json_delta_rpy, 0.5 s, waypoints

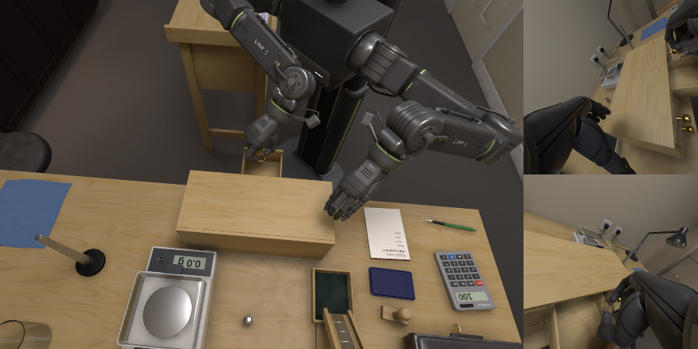R 471 181 1047, 10 8 -99, 99 -13 8, 9, tips 15 24 90, 15 54 92, 5 38 53, -9 36 47, -18 35 42. L 410 394 1086, 0 0 -100, -100 0 0, 81, tips 13 10 103, 18 -89 104, 3 -90 105, -11 -90 102, -24 -88 86. Camera 737 478 1646, -34 -37 -86, -76 65 2

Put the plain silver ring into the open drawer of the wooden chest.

{"right": {"position": {"x": -6.7, "y": 3.3, "z": -35.2}, "rotation": {"roll": -0.1, "pitch": -0.1, "yaw": -0.3}, "grip": 0.00, "thumb": {"thumb_x": 0.6, "thumb_y": 7.3, "thumb_z": -2.5}, "index": {"index_x": 1.6, "index_y": -8.8, "index_z": -4.4}, "middle": {"middle_x": 0.0, "middle_y": 0.0, "middle_z": -0.1}, "ring": {"ring_x": -0.2, "ring_y": 0.2, "ring_z": -0.3}, "little": {"little_x": 0.3, "little_y": 0.0, "little_z": 0.0}}, "left": {"position": {"x": 8.4, "y": -6.6, "z": -0.3}, "rotation": {"roll": 0.1, "pitch": -0.2, "yaw": -6.0}}}
